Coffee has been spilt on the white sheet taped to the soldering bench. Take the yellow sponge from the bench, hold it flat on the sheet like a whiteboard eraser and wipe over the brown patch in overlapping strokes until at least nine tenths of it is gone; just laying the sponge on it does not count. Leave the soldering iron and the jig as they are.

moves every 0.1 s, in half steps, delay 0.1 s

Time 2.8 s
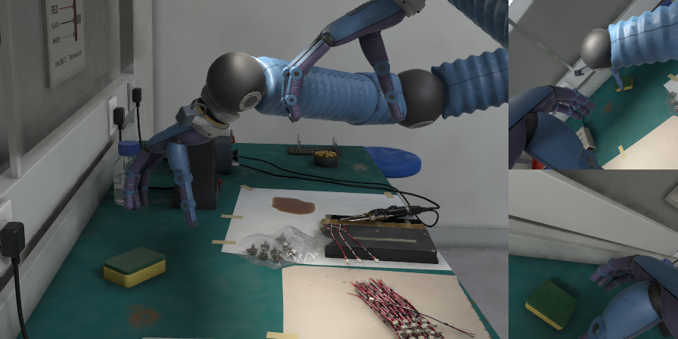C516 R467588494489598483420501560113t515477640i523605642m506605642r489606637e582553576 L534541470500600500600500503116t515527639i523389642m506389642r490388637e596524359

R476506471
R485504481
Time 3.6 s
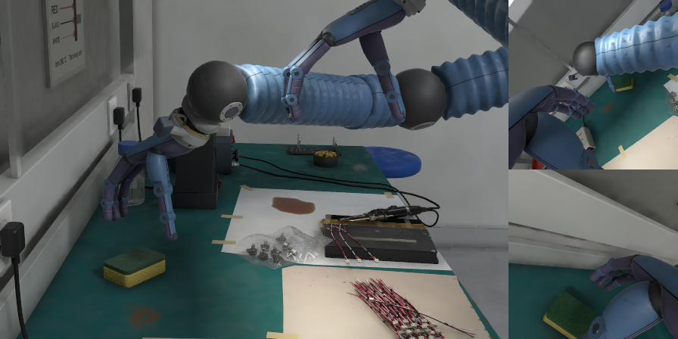C516 R461590488488598483420500560113t515477640i523605642m506605642r489606637e580552565 L534541470500600500600500503116t515527639i523389642m506389642r490388637e596524358

hold
R503494503
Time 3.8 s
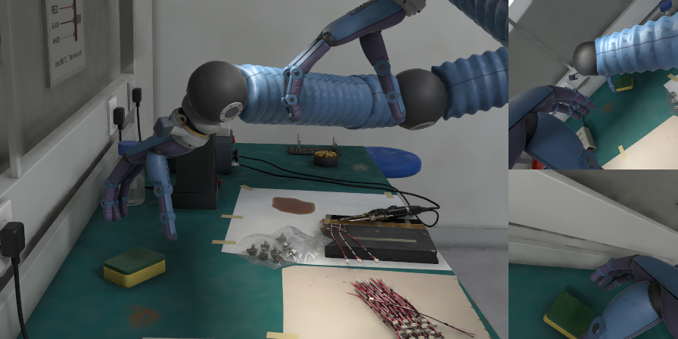C516 R461590488488598483420500560113t515477640i523605642m506605642r489606637e580552565 L534541470500600500600500503116t515527639i523389642m506389642r490388637e596524358

R503492503
hold
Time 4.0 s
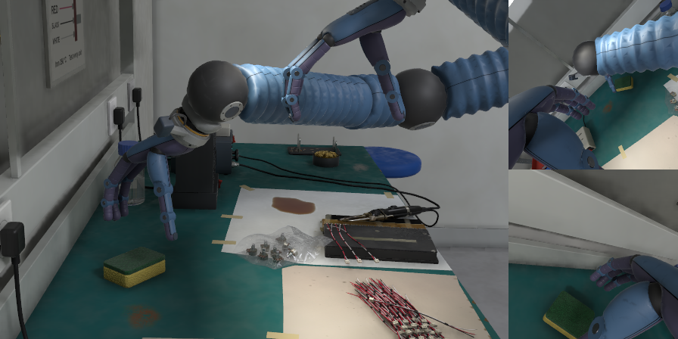C516 R461590488488598483420500560113t515477640i523605642m506605642r489606637e580552566 L534541470500600500600500503116t515527639i523389642m506389642r490388637e596524358

hold
hold
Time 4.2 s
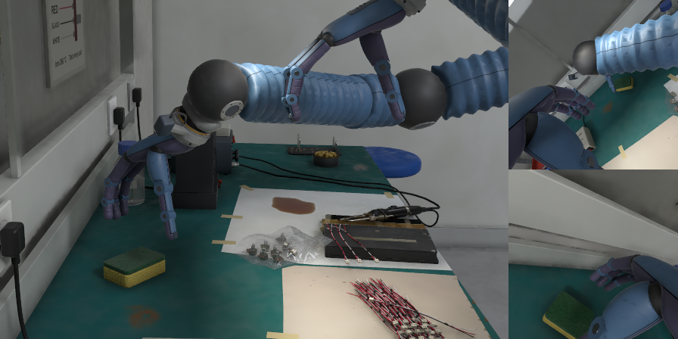C516 R461589488488598483420500560113t515477640i523605642m506605642r489606637e580551566 L534541470500600500600500503116t515527639i523389642m506389642r490388637e596524358

R497506503t500503501i500497500m500497500r500497500
R491520505t500507501i500494500m500494500r500494500
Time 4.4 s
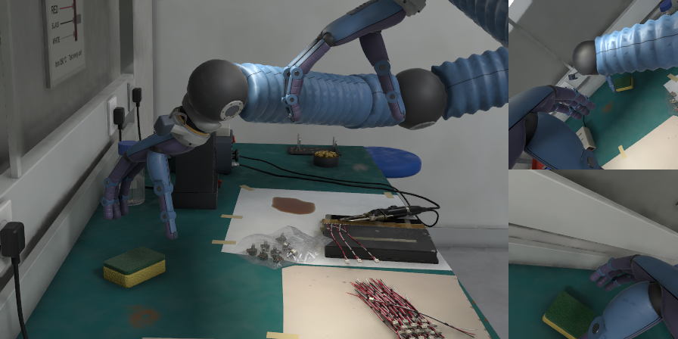C516 R461589488488598483420500560113t515477640i523605642m506605642r489606637e580551566 L534541470500600500600500503116t515527639i523389642m506389642r490388637e596524358

R489540505t500510501i500491500m500491500r500491500
R487552506t499508502i500490500m500490500r500490500
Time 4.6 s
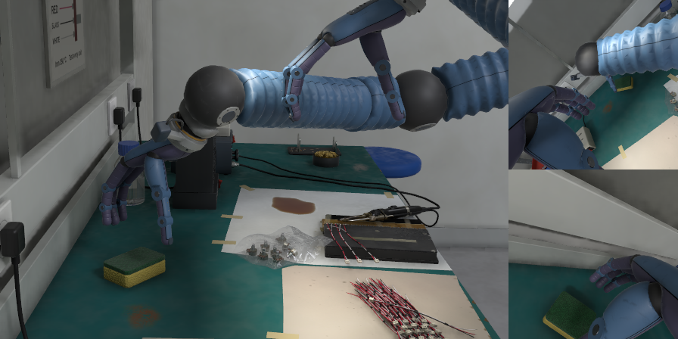C516 R460593489488598483420500560104t515483642i523601642m506601642r490602637e580552565 L534541470500600500600500503116t515527639i523389642m506389642r490388637e596524358

R491554506t500510500i500489500m500489500r500489500
R497546505t500508500i500489500m500489500r500489500e505516486
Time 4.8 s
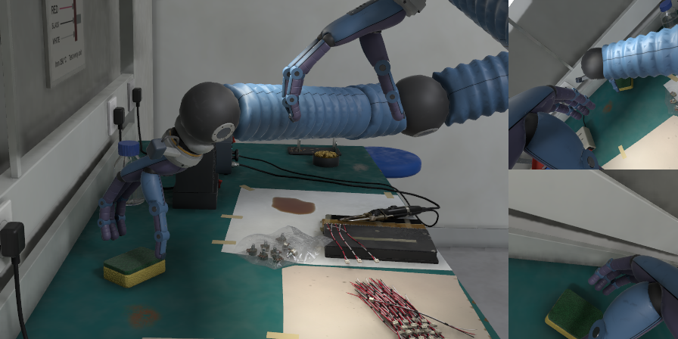C516 R458599489488598483420501560092t515488643i523594642m506595642r490595637e581554563 L534541470500600500600500503116t515527639i523389642m506389642r490388637e596524358

R502532501501500502500i500489500m500489500r500489500e503510489
R502520501t500504500i500489500m500489500r500489500
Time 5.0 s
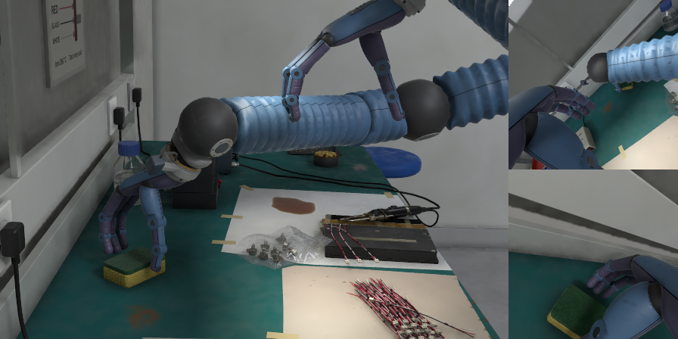C516 R458604489488598483420500560078t515494643i523587642m506588642r490588637e581556563 L534541470500600500600500503116t515527639i523389642m506389642r490388637e596524358

R502508501t500503498i500489500m500489500r500489500
Rt500507499i500489500m500489500r500489500
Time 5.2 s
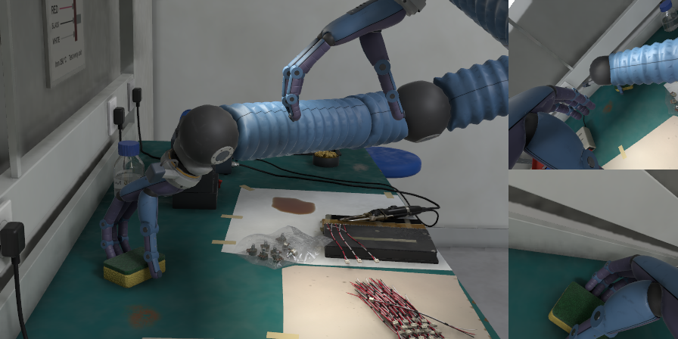C516 R458606489488598484420500560072t515494643i523580642m506581642r490581637e581557562 L534541470500600500600500503116t515527639i523389642m506389642r490388637e596524358

Rt500507501i500495500m500495500r500495500
Rt500510501i500495500m500495500r500495500
